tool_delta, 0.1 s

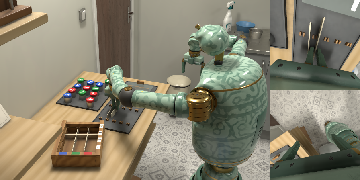R 355 830 1722, 0 100 0, 81 0 -59, 110. L -101 933 1493, 1 100 -1, 94 -1 -34, 12. Base. Camera 1820, 0 48 88, 100 -1 0

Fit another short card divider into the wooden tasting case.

R500500500 L500501501500500500488 B500500500
